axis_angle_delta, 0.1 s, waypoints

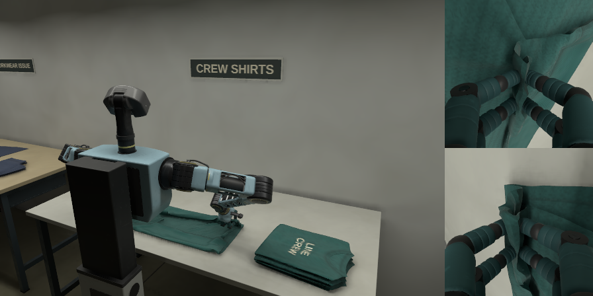R 466 -243 40, 61 0 -79, -79 8 -61, 1, tips 18 -12 129, 19 5 127, -19 7 128, -19 -9 129. L 399 219 57, 40 0 -91, 87 30 38, 0, tips 18 11 128, 19 -5 127, -19 -7 128, -19 9 128. Base. Camera -840 -786 865, 87 39 -30, 40 -92 -2

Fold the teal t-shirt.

right position: 0.0 0.0 0.0; rotation: -0.21 0.77 0.61 0.4; gripper: 0.0; thumb: 0.0 0.0 -0.1; index: 0.0 0.3 0.0; middle: 0.0 0.1 -0.1; ring: 0.0 0.1 -0.2
left position: 0.0 0.0 0.0; rotation: -0.24 0.61 -0.76 0.7; thumb: 0.0 0.1 0.0; index: 0.0 -0.3 0.0; middle: 0.0 0.0 -0.1; ring: 0.0 -0.1 -0.1
base: 0.0 0.0 0.0
